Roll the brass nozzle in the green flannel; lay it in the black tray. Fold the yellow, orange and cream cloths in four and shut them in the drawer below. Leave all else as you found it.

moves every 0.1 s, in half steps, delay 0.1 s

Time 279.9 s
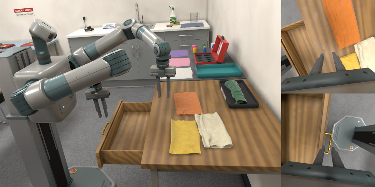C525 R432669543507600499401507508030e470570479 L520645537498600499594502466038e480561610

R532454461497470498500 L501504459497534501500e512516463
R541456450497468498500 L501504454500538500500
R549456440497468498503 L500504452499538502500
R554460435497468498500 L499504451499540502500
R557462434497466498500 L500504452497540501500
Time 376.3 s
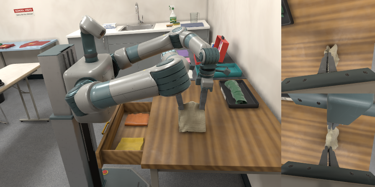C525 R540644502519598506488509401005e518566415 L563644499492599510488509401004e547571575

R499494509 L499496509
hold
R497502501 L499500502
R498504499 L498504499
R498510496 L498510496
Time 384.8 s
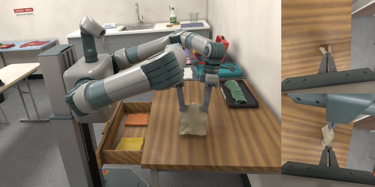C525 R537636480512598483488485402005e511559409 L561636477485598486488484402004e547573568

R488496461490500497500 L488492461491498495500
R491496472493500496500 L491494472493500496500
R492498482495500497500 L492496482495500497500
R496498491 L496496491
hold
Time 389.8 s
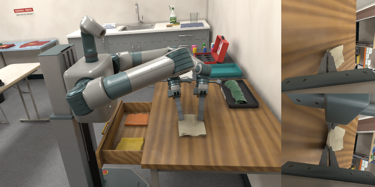C525 R540666510510579440490440420005e533574475 L564666507483580442490440421004e544609625

R497498501497500501500
R498498499
hold
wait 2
R498498496 L498498496
R497498494 L497498494
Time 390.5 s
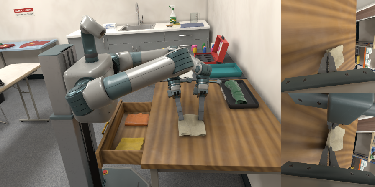C525 R540666510509578439490440421005e533575476 L564666507483580442490440421004e544609625

hold
hold
hold
R498498499500500500510 L498498499498500499510
R497496501 L497496501498500499511
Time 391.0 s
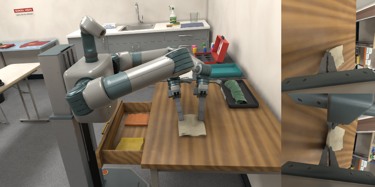C525 R540666510509578439490440421005e533575475 L564666507483580442490440421008e544609625

R499494502 L498496503
R498494503501500498507 L498494503500500500507
R499494506 L499492506
R498492508 L499492506503500499503
R501492514 L501492514
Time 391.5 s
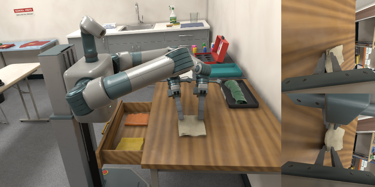C525 R540666510510579439490440421022e533574476 L564666507484579441490439421022e544609626

R501490522502500501505 L501492522503500499503
R502490532 L503490534
R503490539503500499503 L503488539503500499500
R504490537505500499500 L502488536
R502488529e496492514 L502486529505500499500e497484512
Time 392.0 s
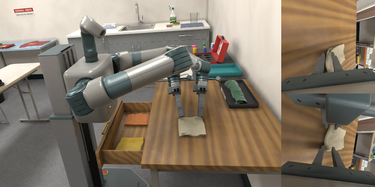C525 R541664516509579440490441420030e532574480 L565664513484580443490441420028e542608630

R501482514510500499500 L499482513510500499500e504472498
R499476502513498498500 L499476502513500498503
R497468489518500497500 L496470491518500497500
R497464482521500496500 L496464484523500497500
R494462478525500496500 L494462478525500496500
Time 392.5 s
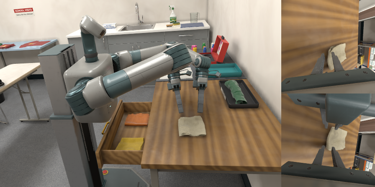C525 R542660520511584446490447416030e531570477 L565660517485584449490447416031e542602629

R495466476528500496500 L494464475528500496500
R495472474528500496500 L495472474528500496500
R494480471527500497500 L495478469528500496500
R492490463524500498500 L494490462525500496500
R489496455525500496500 L492496454525500496500e516464405
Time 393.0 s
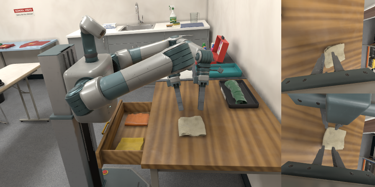C525 R541653514513593467488468406030e530565453 L565653511487594469488468406031e548588610

R488502442525500496500 L489504443525500496500e514466388
R485504431525500496500 L487504430525500496500e511468374
R483506423524500498500 L487506423525500496500
R484506421524502498500e454524364 L488504421524500495500
R485506426523502497500 L488506426522500494500
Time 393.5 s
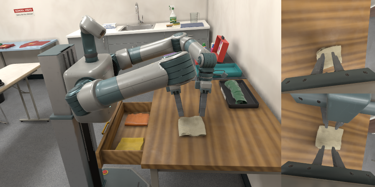C525 R538654499516598485488487402030e523568424 L563654496489599488488487402031e550581584

R485504434518500497500 L488504433519500495500
R488504449513500498500 L491502448514500496500
R490502466510500499500 L495502465510500499500
R496500484 L497500485
hold
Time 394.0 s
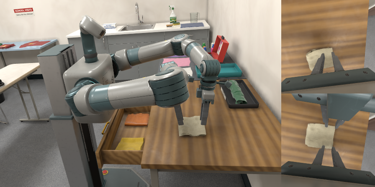C525 R536655487517598497487500401030e515572407 L562655484491600501488499401031e549580566

hold
hold
hold
hold
R500500504 L498498503
hold
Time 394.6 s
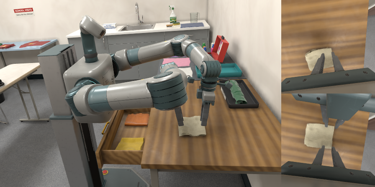C525 R536655486517598498487500401030e514573405 L562655483491600501488500401031e549580565

hold
R498498503
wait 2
R499504502 L498506503
R498512503 L498512503
R496522502 L498524503e503514499
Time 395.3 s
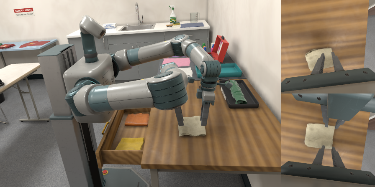C525 R537656487517598498487500401030e515574406 L562656483491600501488500401031e549581565

R496530502 L498532503e504518498
R499538502 L498540503e504520498
R498542503 L496542502
R498538503 L496540502499500497500
R496534502 L496536502
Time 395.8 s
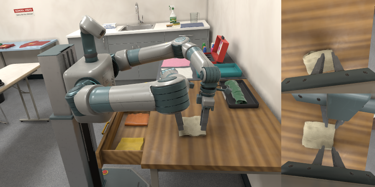C525 R536663487517598498488500401030e517578406 L561663484491600501488500401031e549584565

R497526501 L498528503
R499522502 L499522502
R499516502e504508505 L499516502
R499512502 L499512502500500500497
L498506503500500500509
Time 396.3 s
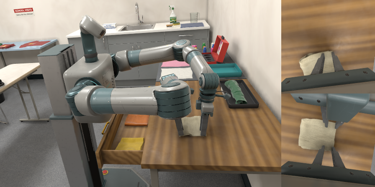C525 R536669487517599498487500401030e518582407 L561670484492600501488500401031e550588565

hold
hold
R499502502499500502495 L499502502500500500496
hold
L499502502500500500497
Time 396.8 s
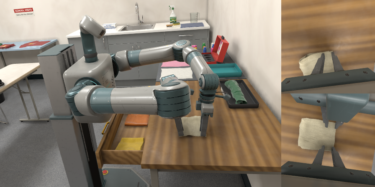C525 R536670487517598498487500401027e518582407 L561670484492600501488500401026e550588565

hold
R497502501500500500495 L497502501500500500497
hold
R497502501498500499494 L496502502500500500494
hold
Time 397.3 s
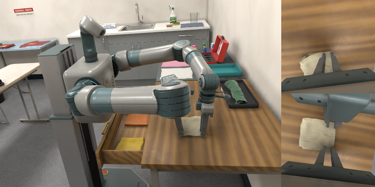C525 R536670487517599498488500401016e519582407 L561670484492600501488500401016e550588565

hold
L499502502
R500502500500500500494 L499502502499500502494
hold
hold
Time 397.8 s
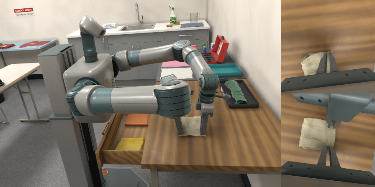C525 R536670487518598498488500401012e519582407 L561670484492600501488500401011e550588565

hold
R497502501499500502496 L498502503500502500497
hold
R499502502500500500497 L497502501500500500497
hold
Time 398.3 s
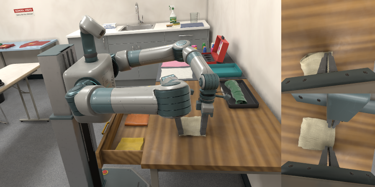C525 R536670487517598498488500401006e519582407 L561670484492600501487500401006e550588566

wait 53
R499500502 L498502503
R499498502 L498500503
R499496502 L499498502
R499494502 L499496502
R499492502 L499494502
R499490502 L496490502
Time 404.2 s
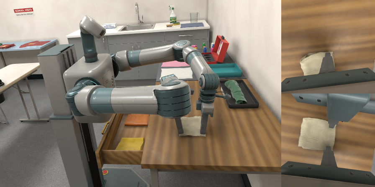C525 R536669487517598498488500401000e518581407 L561670484491600501488500401000e550588565

R499486502 L498486503
R498482503 L498482503
R497478505 L499476506
R499474506 L499472506
R500472507 L499470506
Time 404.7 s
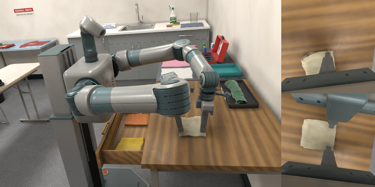C525 R536666487517598498488500401000e518579407 L561667484492600501488500401000e550586566

R499472509 L499472506e497482501
R498476508 L499476506
R499482506 L499482506
hold
hold
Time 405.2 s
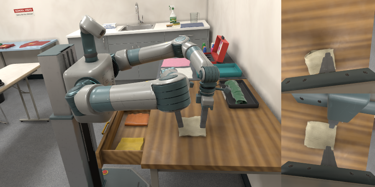C525 R536661489517598498488500401000e518576408 L561662485492600501488500401000e549583567

hold
R497500501500500500512 L498500503500500500512
R497504501500500500524 L498504503500500500524
R497510501 L498510503
R499514502500500500512 L498514503500500500512
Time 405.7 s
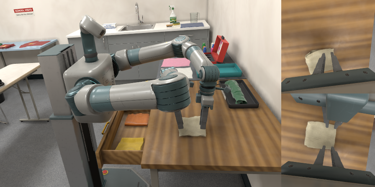C525 R536662489517598498488500401024e518577408 L561662486491600501488500401024e550583567

R498518503 L498518503
R498520503500500500512 L497520505500500500512
R498522503 L496522502
R499520502 L496522502
R499520502 L497520501
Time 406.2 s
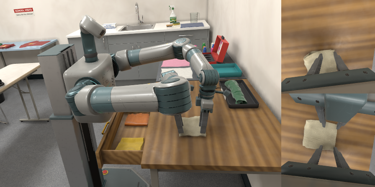C525 R536666489517599498488500401048e519579408 L561667486491600501488500401048e550585568

R499522502 L499520502
R498520503 L499518502
R499516502e503504506 L498516503
R499508502e501500505
Re501502503
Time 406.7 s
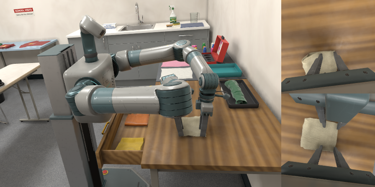C525 R536670489518598498487500401048e520582409 L561670486492600501488500401048e550588568

L499506502
R497504501499500502495 L499506502500500500495
hold
hold
R498504499499500502497
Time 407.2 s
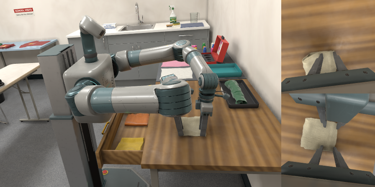C525 R536670489517598498487500401043e520582409 L561670486492600501488500401044e550588567

hold
hold
hold
R498504499498500499497 L496506502500500500494
hold
R498504499497500501497
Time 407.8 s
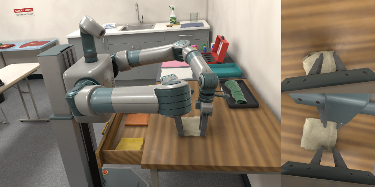C525 R536670489518598498488501401039e519582409 L561670486492600501488500401039e550588568

hold
R498504499499500502500
hold
R498504499500500500496 L496506502501500503494
hold
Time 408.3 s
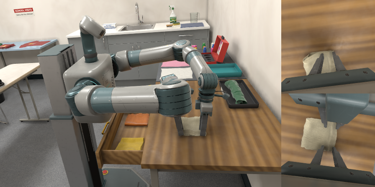C525 R536670489517598498488501401033e519582409 L561670486492600501488500401039e550588568

R498504499497500501497
hold
hold
hold
R498506499500500500496 L499506502500500500494
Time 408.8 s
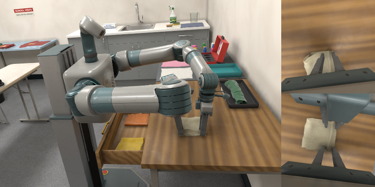C525 R536670489517598498488500401031e520582409 L561670486492600501488500401034e550589567

hold
R498506499499500502497 L499508502500500500497
hold
R498504499499500502495 L498506503500500500495
hold
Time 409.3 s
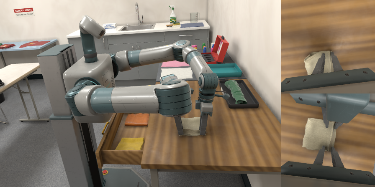C525 R536670489517598498488500401026e520582409 L561670486492600501488500401026e550589567

R498506499500500500493 L497506501500500500494
hold
R498506499499500502493 L497506501499500502492
hold
R498506499499500502493 L497508501499500502492
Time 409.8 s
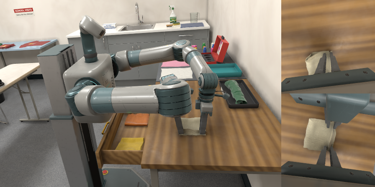C525 R536670489518598498488501401014e519582409 L561670486492600501488500401016e550588567

hold
R498506499499500502494 L497510501500500500493
R498506499499502502494 L497510501500500500493
R498506499499502502494 L497510501500500500494
hold
hold
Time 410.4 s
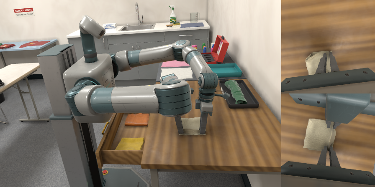C525 R537670489518598498487501401011e520582409 L561670486492600501488500401013e550588567

hold
R497508498
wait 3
R497506498 L497508501
R497504498 L497506501e500502496
R498502499 L497504501e500502496
R498500499 L497502501e500500500
R498498499 L497500501
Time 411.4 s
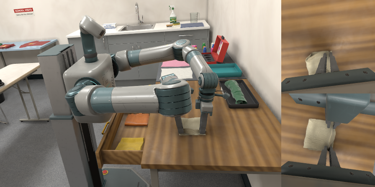C525 R537669489517598498487501401010e519581409 L561670486492600501488500401013e550587567

R497496498 L497496501
R497494498 L496492502
R497486501 L498486503
R498480503 L499480506500502500495
R498472508 L499472509
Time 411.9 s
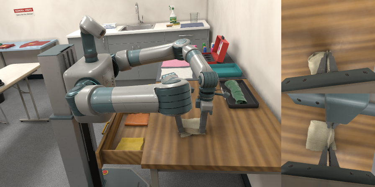C525 R537668489517599498487500401007e519581409 L561668486492600501488500401008e550587568

R498468511 L499466509
R498464511 L499464509
R498466511 L498466511
R499472509 L498472511
R500480507 L499480509
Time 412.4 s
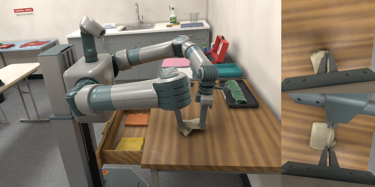C525 R536661491517599498487500401007e519576410 L561661488492600501487500401008e550583570

R500488504 L500488504
hold
hold
hold
L499498502500500500510
L499498502500500500507
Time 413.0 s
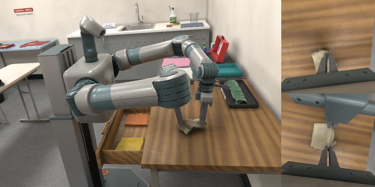C525 R537659491517599498487500401007e519575410 L561659488492600501487500401008e550582570

hold
hold
hold
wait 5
R499492506498500499500 L500490504497500501509
R500486512 L504480509497500501518e498490511
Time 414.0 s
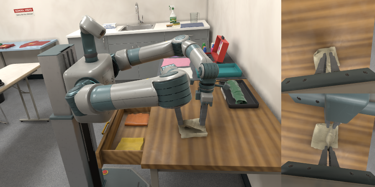C525 R537659491517599498487500401007e519575411 L561659488492600501487500401015e550582571

R501476522496500500500 L511464518496500500500e499482522
R502468529493500500500 L514450524495500501509e498478531
R502462536492500502500 L515440530493500500500
R504460541490500501500 L517438535492498502509
R503462543492500502500 L514444536492500502500
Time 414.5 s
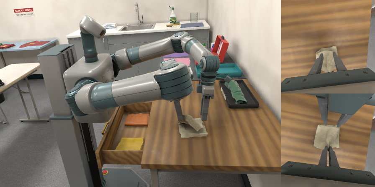C525 R537654496517598494487496401007e521570417 L564651492491600498487496401042e549578576

R504466541493500500500 L512452535490500501500
R504472541493500500500e512472558 L507462536491500499500
R503478543491500499500e514476564 L504470537493500500504
R502480548490500501500e517480570 L504474541492500502500e497496554
R503480550490500501500 L504478544492500502500e495500560
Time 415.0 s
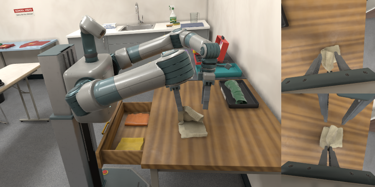C525 R538647506516598487488489401007e525562434 L567641501491599490487489401055e548574590

R504482553490500501500 L505480547490500501500e495502560
R502484552490500501500 L504482544490500501504e495510560
R501484547491500499500 L504482541492500502500e495508553
R500486539493500500500 L502486536492500502500e494508545
R501490531496500500500 L503490527
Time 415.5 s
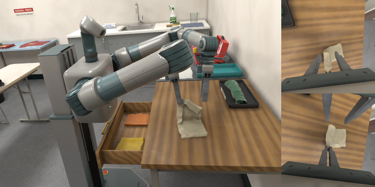C525 R539643517515597479488481403007e527559450 L568637511489598483488481403059e547575603

R500492521497500501500 L501492519497500501500
R498494511
hold
L498498499500500500500
hold
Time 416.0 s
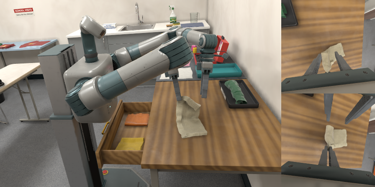C525 R539642521514596478488479403007e527559454 L568636514489597481488479403059e546575606

hold
hold
hold
R498500496 L497500498
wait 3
R497500512497500501500 L499496502
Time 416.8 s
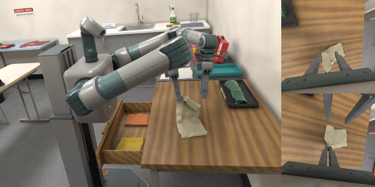C525 R539642521514596478488479403007e527559453 L568636514489597481488479403059e546575607

R498504527496500500500 L501496505501500498495
R501510549493500500500 L505494512503500499500
R502514564490500501500 L505494519503500499497
R503518574488500500500 L506496522504500500500
R504520572488500500500 L506496522505500499497
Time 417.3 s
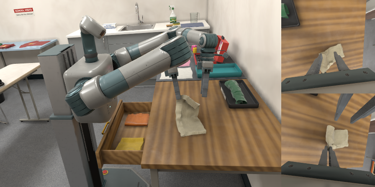C525 R540645532513595472488473404007e529561468 L570635517489598482488481403050e546575608

R504528565490500501500 L507500520505500499500
R504536556493500500500 L505502519507500500500
R505548551493500500500e501536577 L506506522508500498500
R506556550491500499500 L506510522508500498495
R505560547491500499500 L505510524508500498500
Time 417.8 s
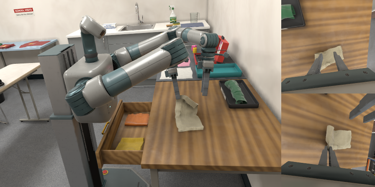C525 R541653544512593465488467406007e529566484 L571636522490599487487486402042e545575609

R503558543494498499500 L504512521508500498500
R502546532496498500500 L503510515507500500500
R501532522 L501506510505500499500
R501516510 L500502504
L499500502503500499497
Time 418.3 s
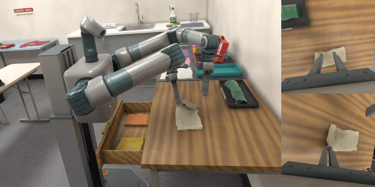C525 R542664552512591461489462408007e528576498 L573639526491599492487491401042e545575609

Le500496496
hold
hold
hold
hold
R497500498503500499503 L499496497
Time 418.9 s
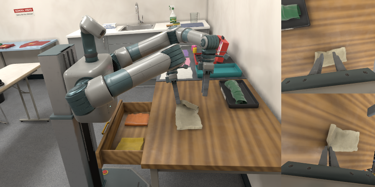C525 R542664553512591461489463408007e528576498 L573639526491599493487491401039e545574609

R497500498505500499513 L503496499
R499502497510500499500 L509494501502500501500
R499504497515500497510 L515494502503500502500
R500504496518500497500 L520492502505500503500
R499502495518500497515 L523492504507500504500
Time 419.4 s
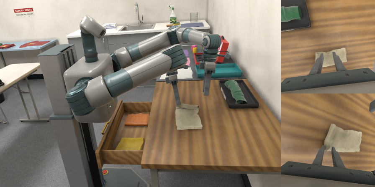C525 R542665552514594469488471405030e530575492 L575638527489599494487493401039e546574607

R502498492519500499500 L526490506507500504500
R504494489521502500515 L528490507507500504500
R507488483522502501500 L528490507506500501500
R510484478524500502515 L525490508506500501500
R513482478524500502500 L521490508506500501500
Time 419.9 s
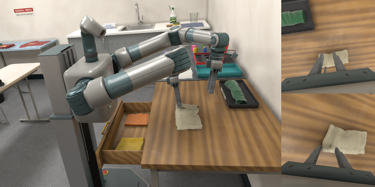C525 R544664550514598483488484402072e532575482 L581636529486599498488497401039e547574603

R516482477522500501515 L519490507505500503500
R518484481518500501500 L517492507
R519490483513500501500 L511496509503500502500
R519502491510500503500 L506498510
R519512491 L501498510e499496497
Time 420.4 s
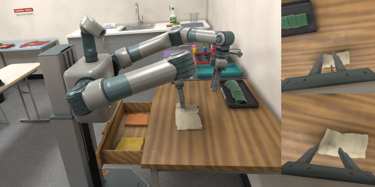C525 R548661546512599497488499401090e534576466 L586635531484599501488500401039e547574599

R520524493502502504500 L499498509
R523532493500502504500 L499496509
R517532494 L499496509
R514526496 L498498511
R507514504 L498498511
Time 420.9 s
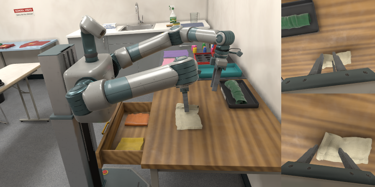C525 R553668545509600498487499401090e535582464 L586635533484599502488500401039e547573601

R503506511 L498498511
R502500524 L500498512
R504498537 L500498512
R504498549 L499498513
R507496555 L497498512
